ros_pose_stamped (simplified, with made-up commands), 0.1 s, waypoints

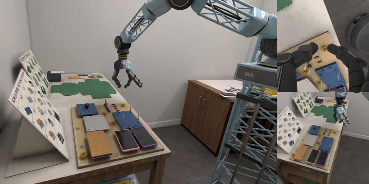R 443 -689 140, -5 4 -100, -76 64 6, 20, tips 0 -23 176, 30 122 160, 0 20 178, -30 122 160. Camera 1022 241 472, -58 -75 -32, -81 58 9
pose: {position: {x: 0.4429, y: -0.6894, z: 0.1398}, orientation: {x: 0.422, y: -0.906, z: -0.028, w: 0.012}}
gripper: {position: 0.0197}
thumb: {thumb_x: 0.0000, thumb_y: -0.0230, thumb_z: 0.1756}
index: {index_x: 0.0303, index_y: 0.1219, index_z: 0.1596}
middle: {middle_x: 0.0000, middle_y: 0.0200, middle_z: 0.1781}
ring: {ring_x: -0.0303, ring_y: 0.1219, ring_z: 0.1596}

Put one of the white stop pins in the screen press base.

pose: {position: {x: 0.4652, y: -0.6891, z: 0.1321}, orientation: {x: 0.452, y: -0.892, z: -0.027, w: 0.013}}
gripper: {position: 0.0198}
thumb: {thumb_x: 0.0000, thumb_y: -0.0239, thumb_z: 0.1758}
index: {index_x: 0.0303, index_y: 0.1249, index_z: 0.1564}
middle: {middle_x: 0.0000, middle_y: 0.0209, middle_z: 0.1780}
ring: {ring_x: -0.0303, ring_y: 0.1249, ring_z: 0.1564}
